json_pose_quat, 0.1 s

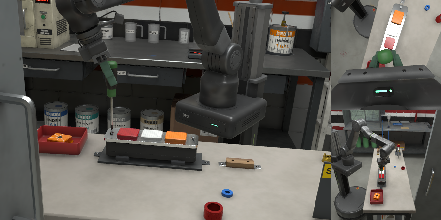R 595 -45 239, -33 23 -91, 57 82 0, 33. Base. Camera 1318 695 546, -75 -56 -36, -62 79 5
{"arm": {"position": [0.595, -0.045, 0.239], "rotation": [0.198, -0.293, -0.933, -0.060], "gripper": 0.033}, "base": [0.000, 0.000, 0.000]}

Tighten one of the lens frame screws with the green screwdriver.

{"arm": {"position": [0.594, -0.045, 0.238], "rotation": [0.202, -0.198, -0.958, -0.040], "gripper": 0.023}}
